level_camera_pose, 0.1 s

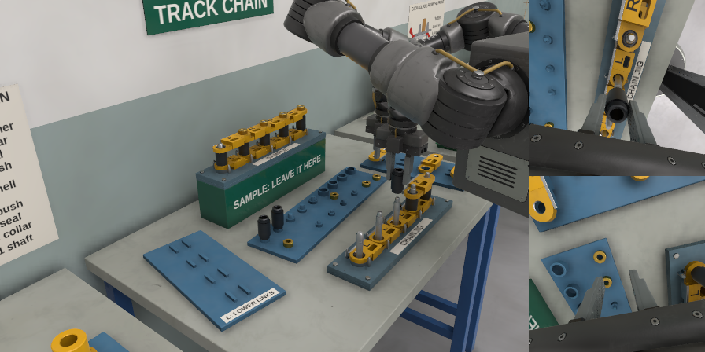R 339 563 1326, 0 100 -1, 76 -1 -65, 38. L 304 498 1043, 0 100 0, 76 0 -65, 31. Base. Camera 667, -2 42 91, 100 4 0
R585641582500600499576499435038 L576624511500600500576500435031 B500500500

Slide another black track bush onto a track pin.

R582651589500600500576500435038 L576625511500600500576500435000
